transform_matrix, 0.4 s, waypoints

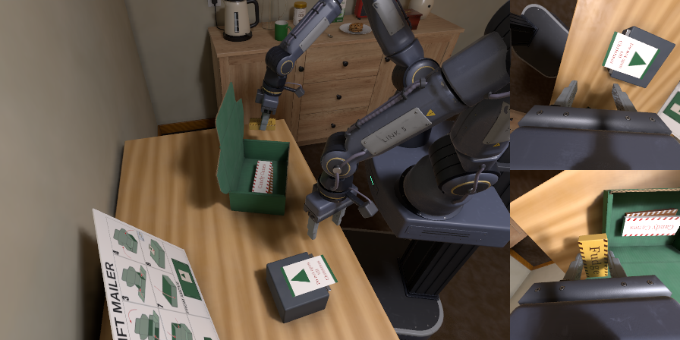R 522 -146 144, 21 1 -98, -6 100 0, 44. L 330 279 150, 0 0 -100, 77 63 0, 66. Base. Camera 432 749 758, 10 -72 -68, -99 -13 -1
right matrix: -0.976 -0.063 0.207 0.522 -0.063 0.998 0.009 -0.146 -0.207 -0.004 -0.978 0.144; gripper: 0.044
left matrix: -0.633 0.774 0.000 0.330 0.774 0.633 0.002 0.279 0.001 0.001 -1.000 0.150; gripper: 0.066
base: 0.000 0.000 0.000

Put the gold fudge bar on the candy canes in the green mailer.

right matrix: -0.978 0.000 0.208 0.514 0.002 1.000 0.006 0.010 -0.208 0.006 -0.978 0.120; gripper: 0.036
left matrix: -0.633 0.774 0.000 0.330 0.774 0.633 0.001 0.280 0.001 0.001 -1.000 0.150
